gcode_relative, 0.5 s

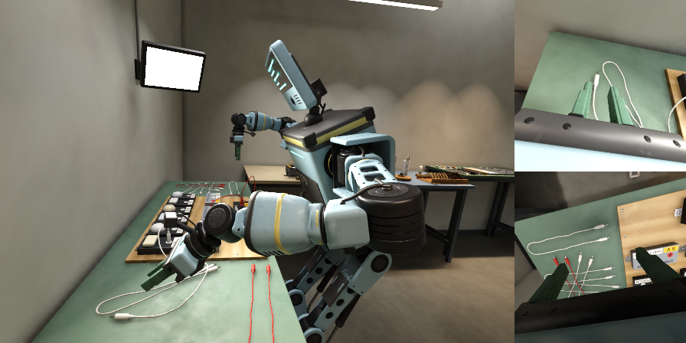R 354 -507 219, 0 0 -100, 0 100 0, 110. L 596 411 88, 76 -7 -64, -9 -100 0, 27. Base. Camera 454 924 443, -15 -97 -21, -99 14 5

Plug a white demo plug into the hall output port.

T2 G91 G1 X3.2 Y0.3 Z-18.4 A-0.1 B-0.3 C0.4 S26.6
